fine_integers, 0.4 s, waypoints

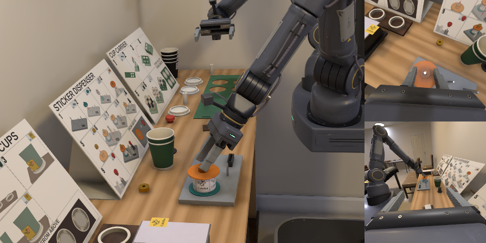R 450 -114 1074, -2 99 -15, 100 2 -3, 110. L 413 480 895, 56 21 -80, 35 -94 0, 43. Base. Camera 237 1505 1444, 19 -90 -39, -98 -18 -7
44960,-11427,107437,-13194,-13092,-10946,11000,41302,48043,89496,-28333,-5042,-9419,4278,0,0,0

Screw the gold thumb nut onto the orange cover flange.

44945,-11517,107438,-13182,-13093,-10959,11000,45831,47862,96228,-29804,-3380,-6586,4278,3,0,0
